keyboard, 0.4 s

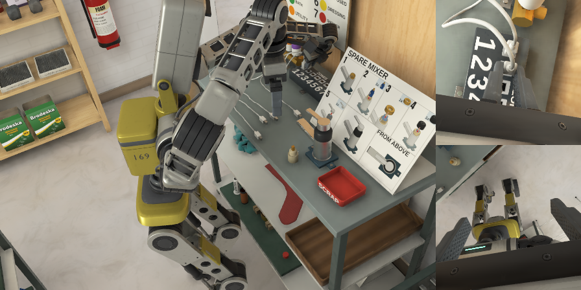R 54 625 817, 0 100 0, 5 0 -100, 110. L 252 1005 1495, -23 87 44, 89 0 45, 15. Base. Camera 1085, -8 68 73, 99 12 0

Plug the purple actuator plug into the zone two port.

L> d1 f13 w1 x15
